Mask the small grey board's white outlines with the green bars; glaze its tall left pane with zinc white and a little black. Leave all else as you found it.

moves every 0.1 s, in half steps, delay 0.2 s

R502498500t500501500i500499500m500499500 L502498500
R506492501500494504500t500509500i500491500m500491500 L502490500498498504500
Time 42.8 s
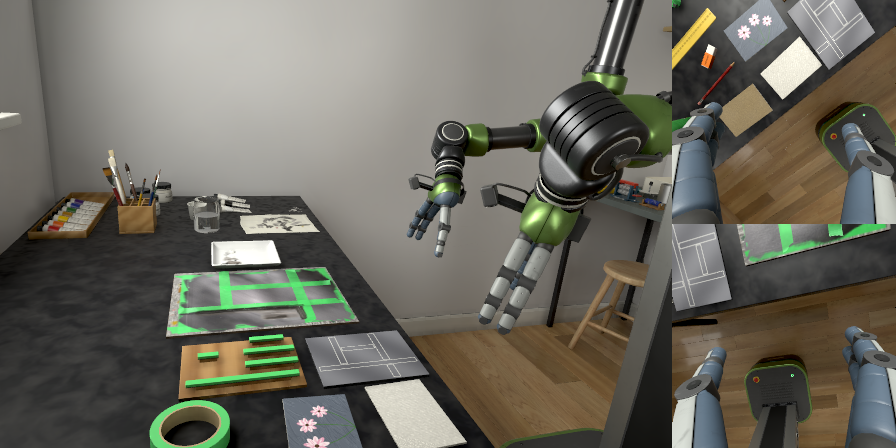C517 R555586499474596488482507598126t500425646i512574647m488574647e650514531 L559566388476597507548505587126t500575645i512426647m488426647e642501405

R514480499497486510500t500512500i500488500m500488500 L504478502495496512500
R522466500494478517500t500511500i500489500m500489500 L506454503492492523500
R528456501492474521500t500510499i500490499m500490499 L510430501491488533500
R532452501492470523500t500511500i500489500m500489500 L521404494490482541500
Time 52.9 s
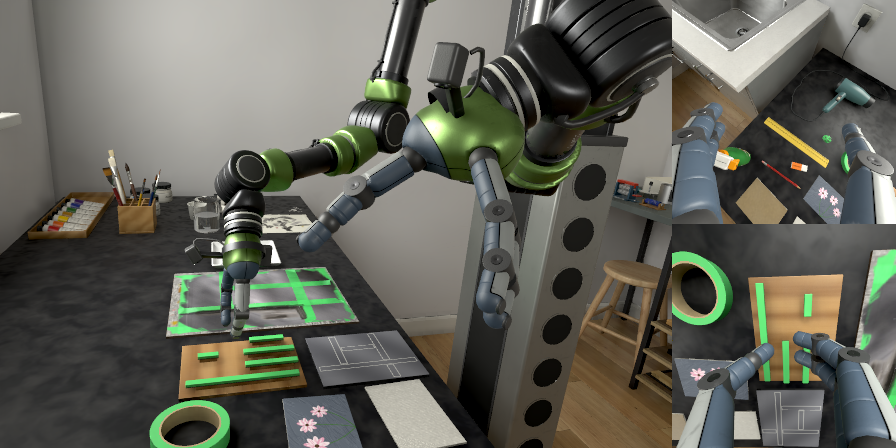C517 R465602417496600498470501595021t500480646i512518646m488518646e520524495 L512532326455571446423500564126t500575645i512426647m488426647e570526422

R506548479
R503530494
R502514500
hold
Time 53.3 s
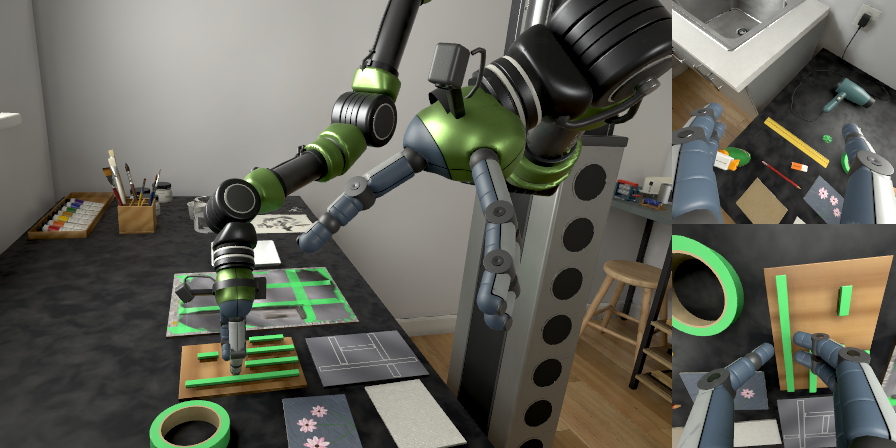C517 R467611411500600500473500596021t500480646i512518646m488518646e515521487 L512532326455571446423500564126t500575645i512426647m488426647e570526422

R502500502500500500500
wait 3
R502502502
R502506504
R502510504
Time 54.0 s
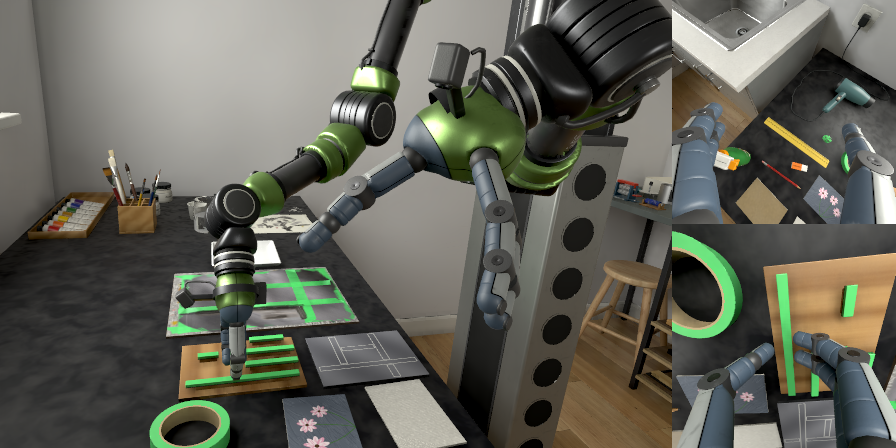C517 R467612411500600500473500596021t500480646i512518646m488518646e514521487 L512532326455571446423500564126t500575645i512426647m488426647e570526422

R502512504500502500500
R502512504
R502512502
R502512502
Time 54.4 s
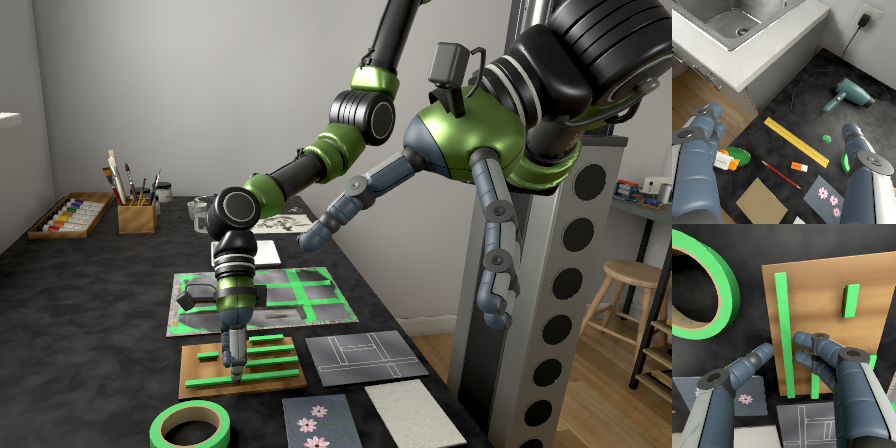C517 R467613411500600500474500596021t500480646i512518646m488518646e514520487 L512532326455571446423500564126t500575645i512426647m488426647e570526422

R502512502
R502510502498500500500
R502512502
R502512502
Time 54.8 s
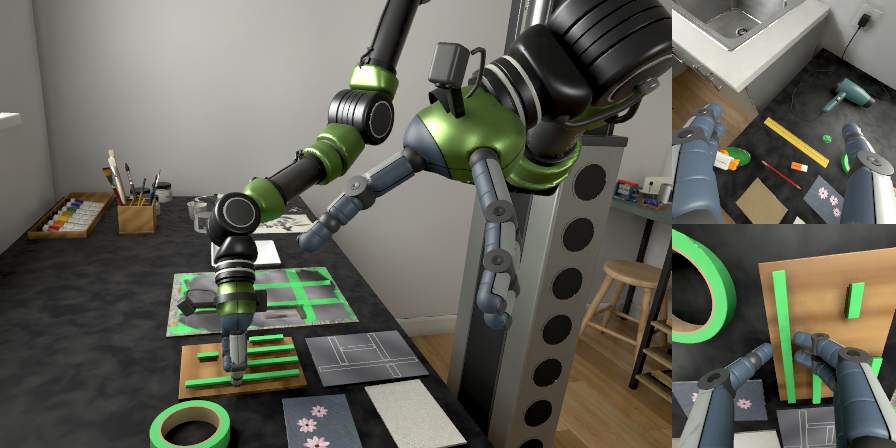C517 R467616411500600500474500597021t500480646i512518646m488518646e513520486 L512532326455571446423500564126t500575645i512426647m488426647e570526422

R502512502
R502512502
R500510502
R500510502
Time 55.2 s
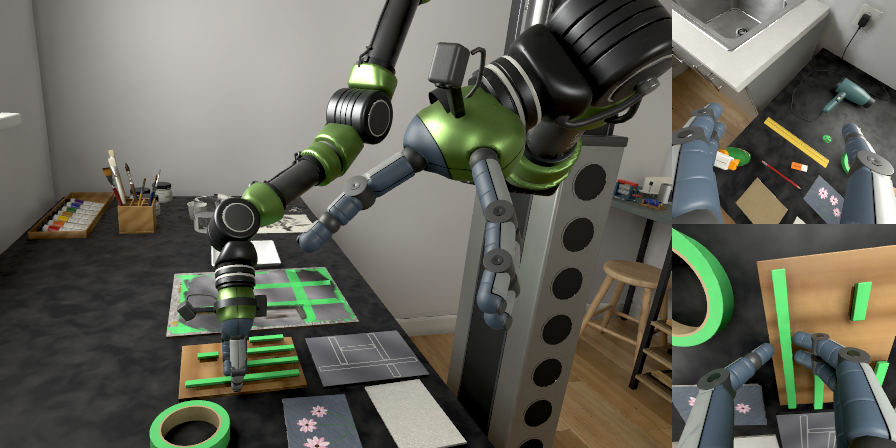C517 R467618411500600500474500597021t500480646i512518646m488518646e512519485 L512532326455571446423500564126t500575645i512426647m488426647e570526422

R502498502
R502498502
hold
hold
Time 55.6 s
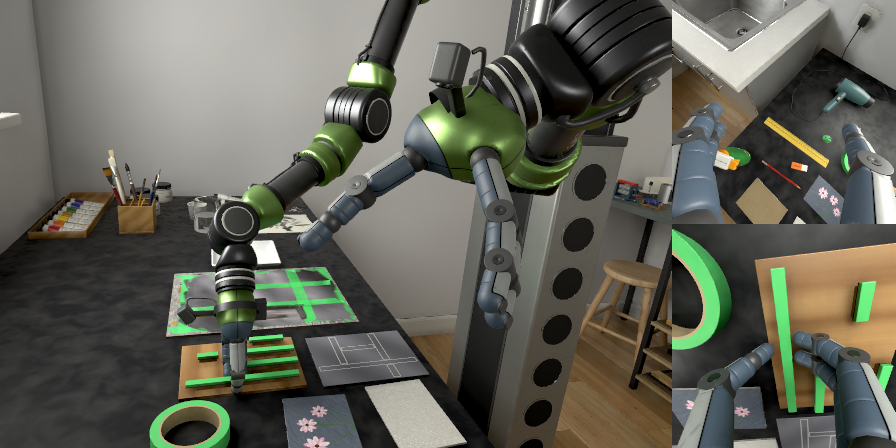C517 R467619411500600500474500597021t500480646i512518646m488518646e512519484 L512532326454571446423500564126t500575645i512426647m488426647e570526422

Ri500500501m500500501
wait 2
R504498504
R512498505
R517496508i500501500m500501500
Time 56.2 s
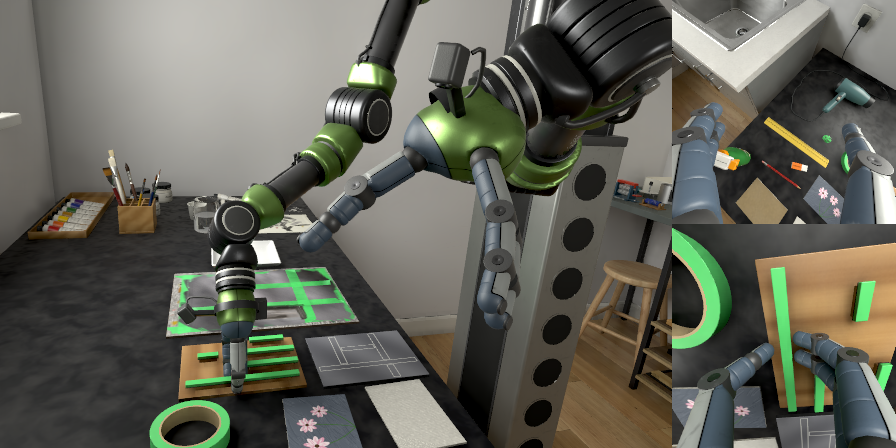C517 R467618411500600500474500597021t500480646i512518647m488518647e512519485 L512532326454571446423500564126t500575645i512426647m488426647e570526422

R521494508
R517494508
R512496505
R506498503502500500500
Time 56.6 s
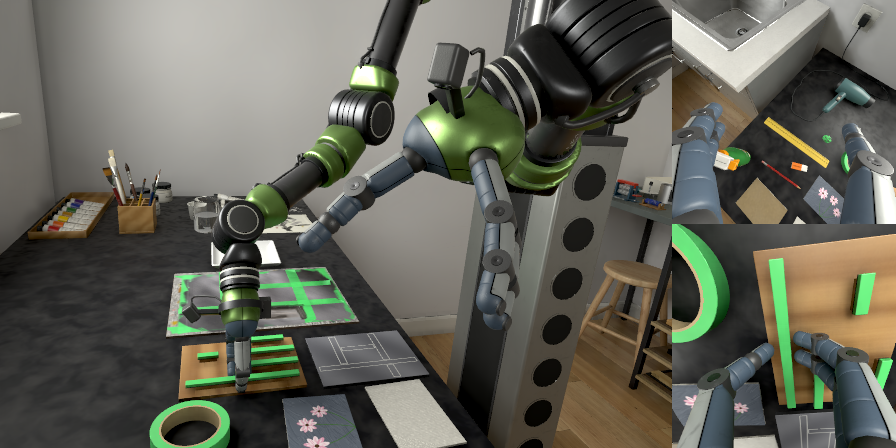C517 R470618412500600500474500597021t500480646i512519647m488519647e515521487 L512532326455571446423500564126t500575645i512426647m488426647e570526422

hold
Ri500499500m500499500
hold
Rt500506500i500494500m500494500
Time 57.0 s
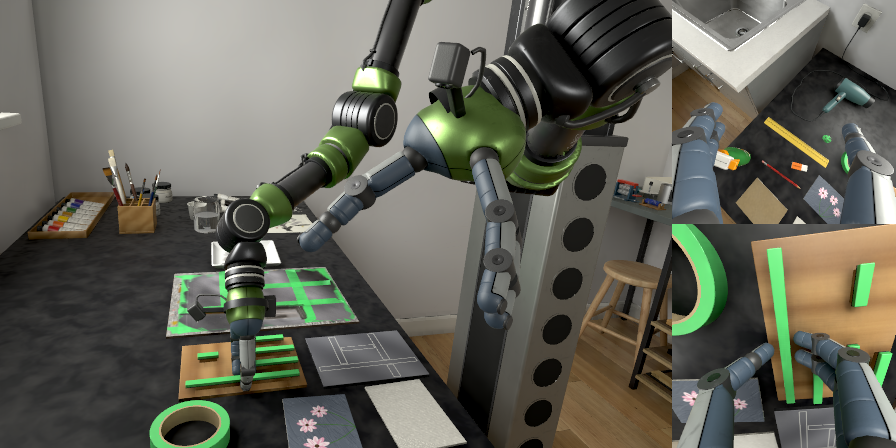C517 R470618412500600500474500597022t500480646i512519647m488519647e515521487 L512532326455571446423500564126t500575645i512426647m488426647e570526422

hold
Ri500494500m500494500
Rt500506500i500494500m500494500
Rt500506500i500494500m500494500
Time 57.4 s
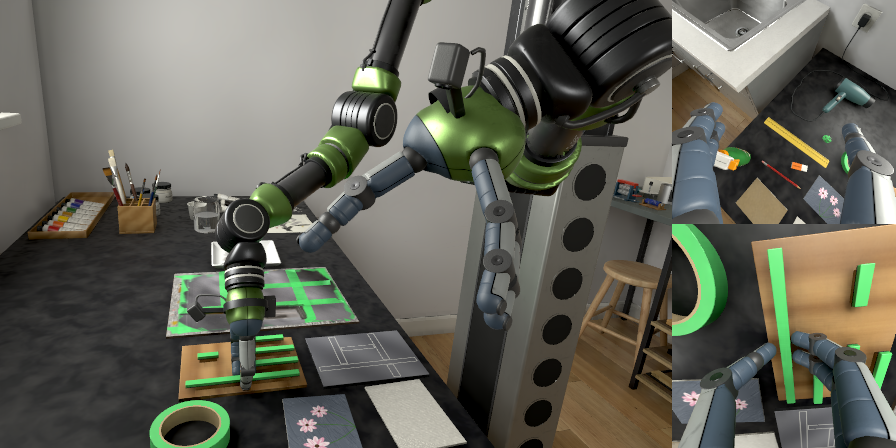C517 R470618412500600501474499597012t500485646i512515647m488515647e515521487 L512532326455571446423500564126t500575645i512426647m488426647e570526422

Rt500502499i500498499m500498499
Rt500504497i500496497m500496497
Rt500506497i500495497m500495497
R500496502t500507497i500494498m500494498
R502486502
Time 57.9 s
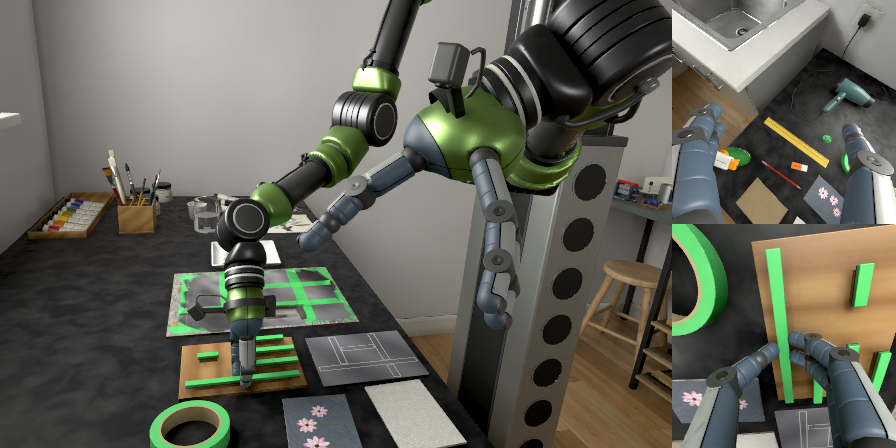C517 R470618413500600501474499597008t500486646i512512647m488512647e515521487 L512532326455571446423500564126t500575645i512426647m488426647e570526422

R504472502
R515460506
R529456511
R554466522
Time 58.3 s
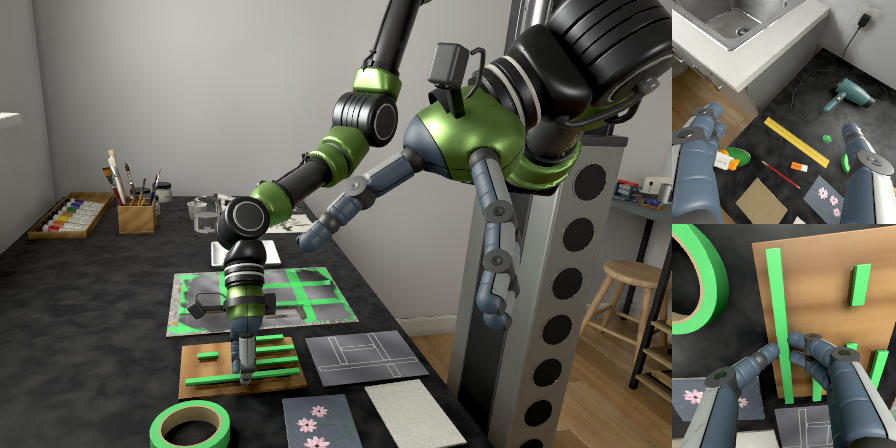C517 R471615413500600501474499597008t500487645i512512647m488512647e517522489 L512532326455571446423500564126t500575645i512426647m488426647e570526422

R575478528
R597490536
R610494542
R620496545
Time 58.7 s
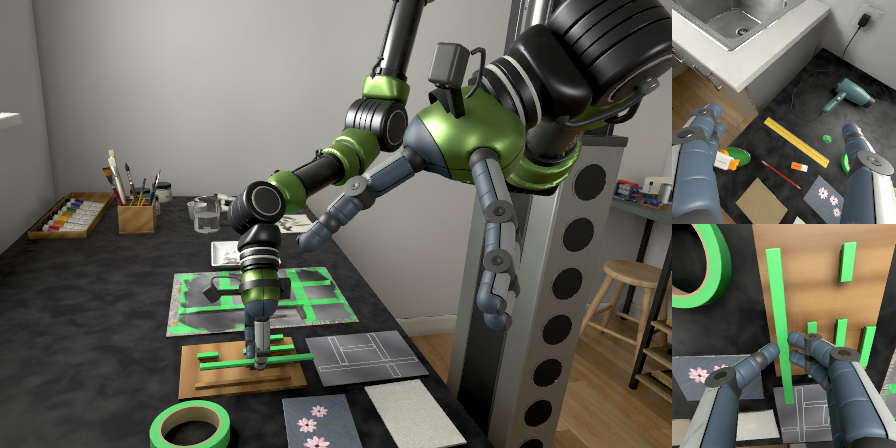C517 R479610416500600501474499597008t500487645i512512647m488512647e526525498 L512532326455571446423500564126t500575645i512426647m488426647e570526422

R624496547
R624498545
R618498545
R606498539
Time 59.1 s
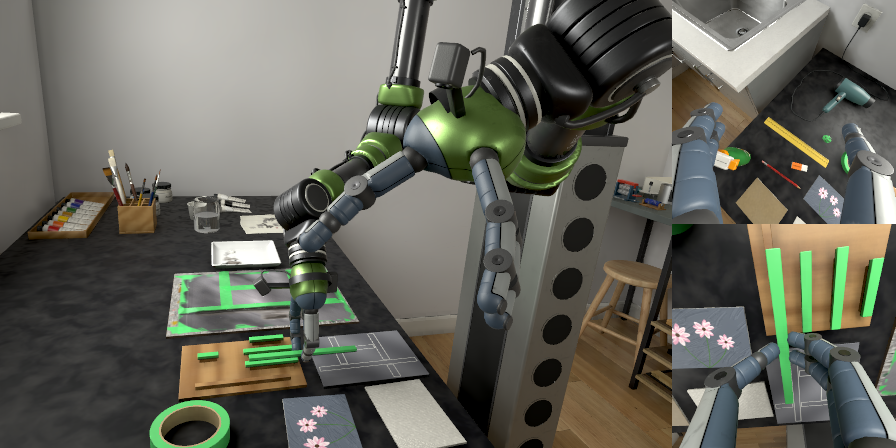C517 R499610423500600501474499597008t500487645i512512647m488512647e537528512 L512532326455571446423500564126t500575645i512426647m488426647e570526422

R593498536
R575504528
R560512522
R539520514
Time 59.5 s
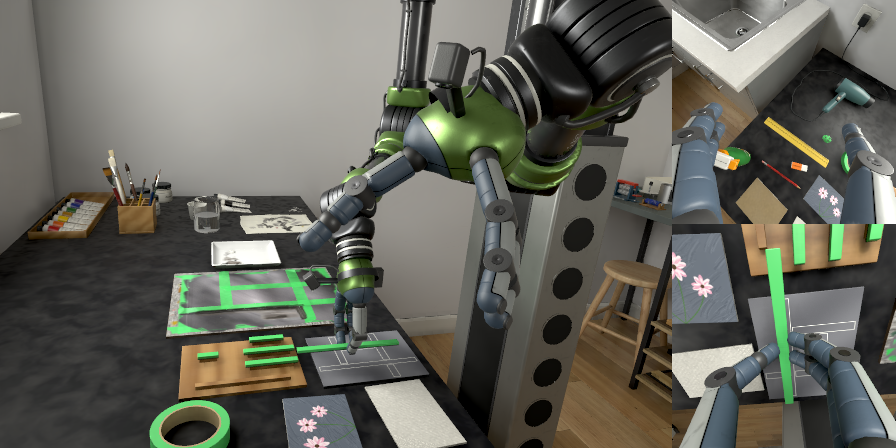C517 R516609429500600501474499597008t500487645i512512647m488512647e541527523 L512532326454571446423500564126t500575645i512426647m488426647e570526422

R521522508
R510518505
hold
hold
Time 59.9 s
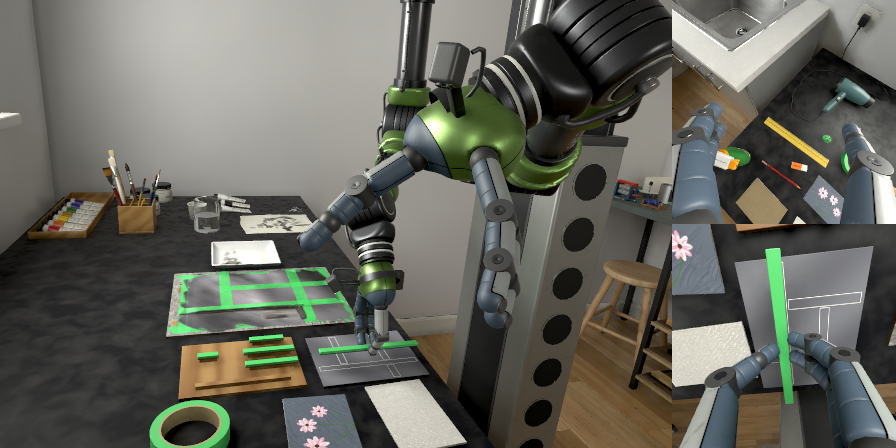C517 R522612431500600501474499597008t500487645i512512647m488512647e541527525 L512532326454571446423500564126t500575645i512426647m488426647e570526422

hold
R500500502
R500510502498498500500
R500520504
R500528504
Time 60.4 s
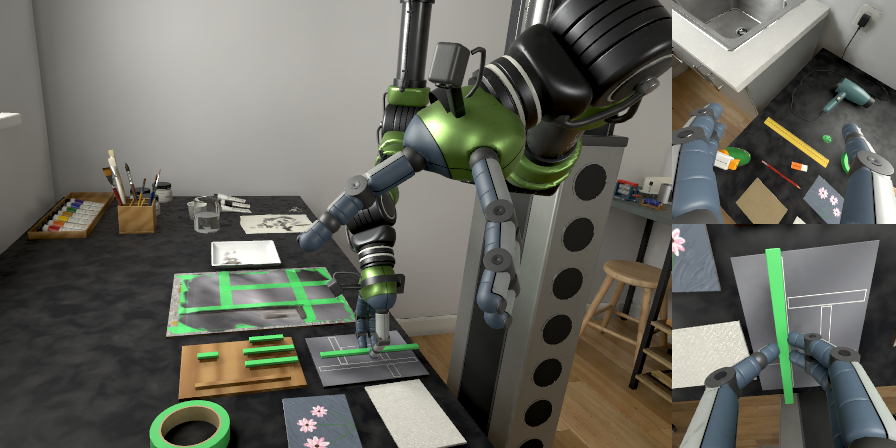C517 R522613431500600501474499597008t500487645i512512647m488512647e541527525 L512532326454571446423500564126t500575645i512426647m488426647e570526422

R500528504
hold
R502510502
hold
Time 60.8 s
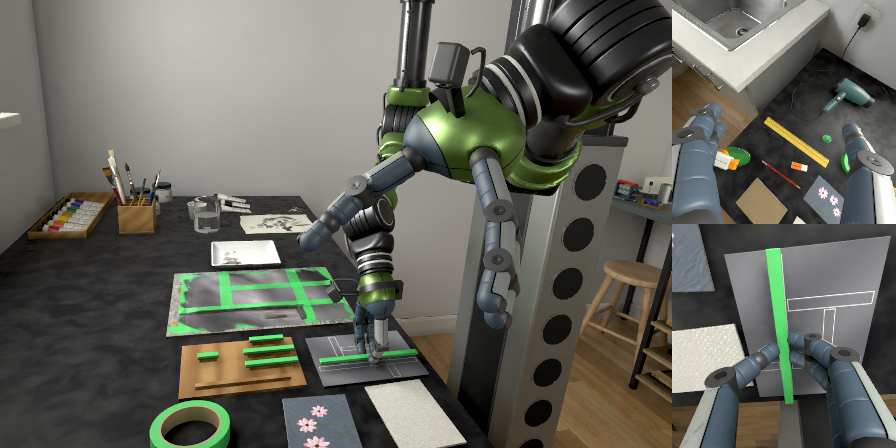C517 R522618432500600500473500596008t500487645i512512647m488512647e541527524 L512532326455571446423500564126t500575645i512426647m488426647e570526422

hold
hold
Rt500503499i500497499m500497499
Rt500501500i500500501m500500501
Rt500498500i500502500m500502500
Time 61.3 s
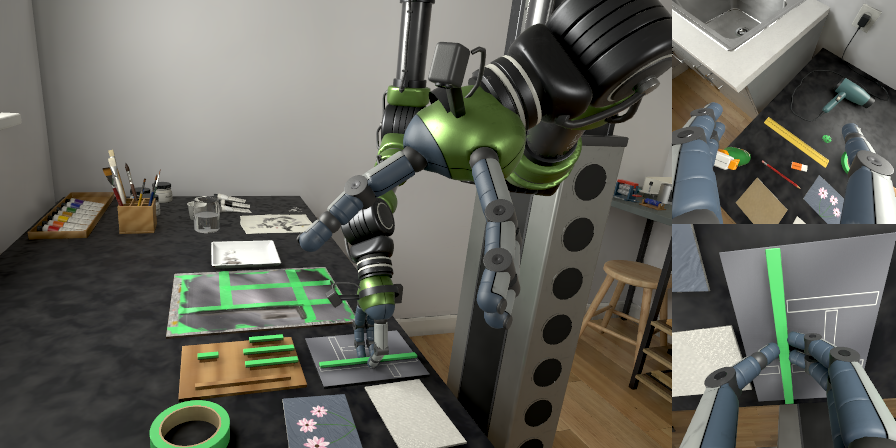C517 R522618432500600500473500596008t500487645i512512647m488512647e541527524 L512532326454571446423500564126t500575645i512426647m488426647e570526422

Rt500497500i500503500m500503500
Rt500496500i500505500m500505500
Rt500495500i500507500m500507500
Rt500494500i500507500m500507500
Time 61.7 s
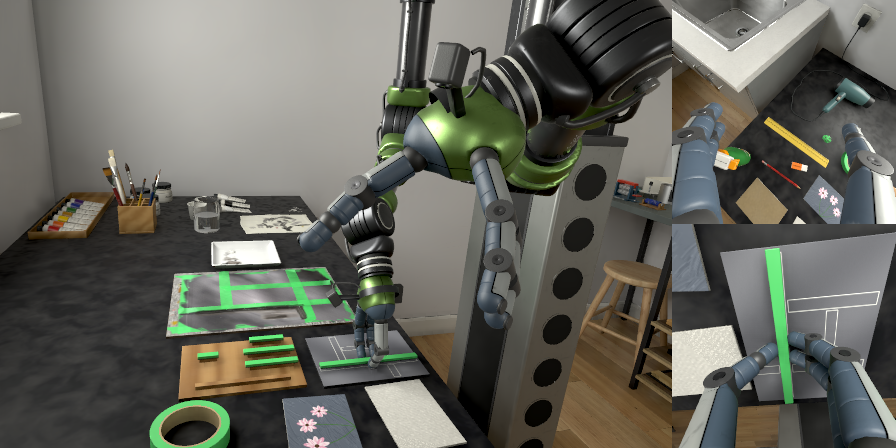C517 R522618432500600500473500596012t500484646i512513647m488513647e541527524 L512532326454571446423500564126t500575645i512426647m488426647e570526422

Ri500506500m500506500
Rt500496500i500505500m500505500
hold
R500492500t500499500i500501500m500501500
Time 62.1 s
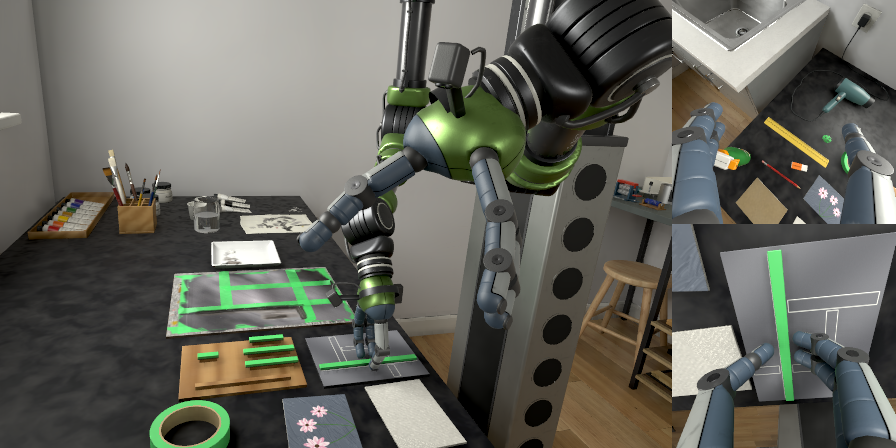C517 R522618432500600500473500596023t500479646i512519647m488519647e541527524 L512532326454571446423500564126t500575645i512426647m488426647e570526422

R500478500t500504499i500497499m500497499
R496462500t500507498i500494499m500494499
R486450501
R468452501t500500501i500500501m500500501
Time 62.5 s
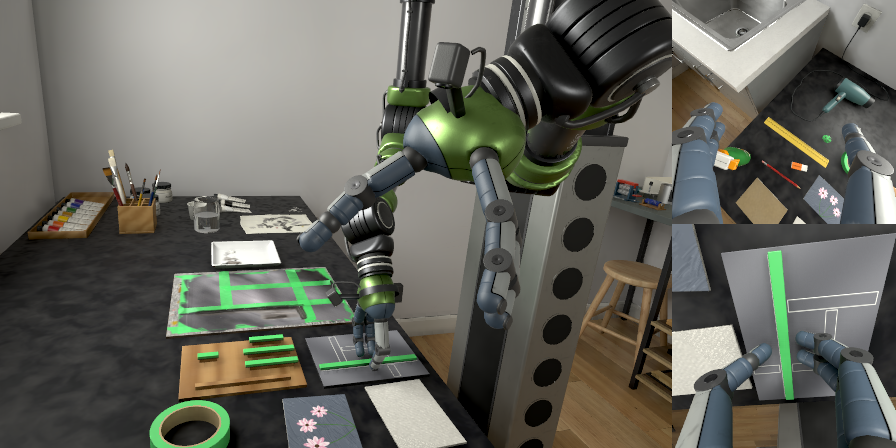C517 R522617432500600500473500596024t500479645i512520646m488520646e541527525 L512532326455571446423500564126t500575645i512426647m488426647e570526422

R442464498i500502501m500502501
R416478495
R396488493i500501500m500501500
R382494492
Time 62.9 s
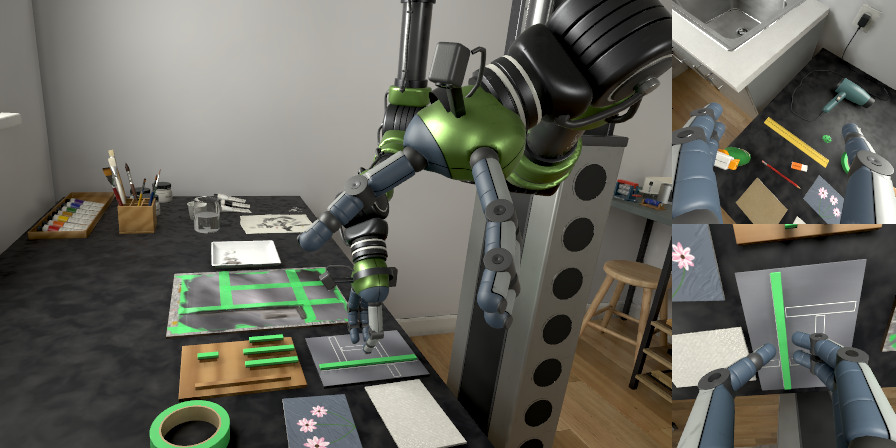C517 R516610431500600500473500596020t500481645i512518647m488518647e542527524 L512532326454571446423500564126t500575645i512426647m488426647e570526422

R370494492
R364494492
R362494494502502502500
R364496494
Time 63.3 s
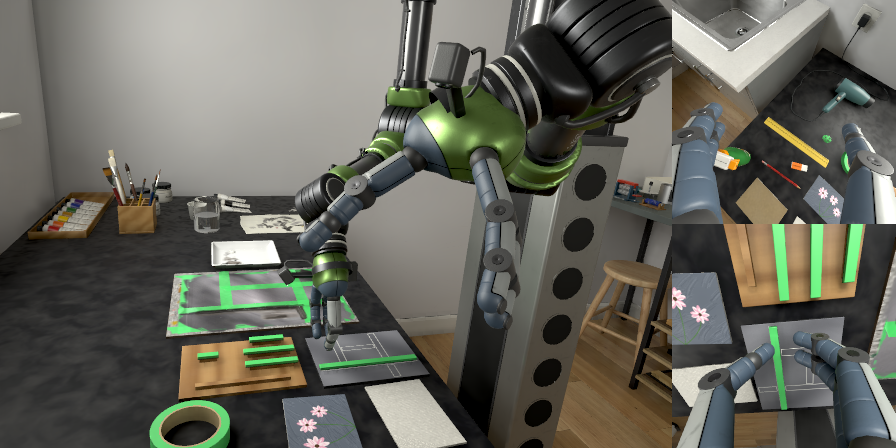C517 R496609430501600500473501596021t500481646i512518647m488519647e537528513 L512532326454571446423500564126t500575645i512426647m488426647e570526422

R368496492
R374496493
R384494494
R398496495
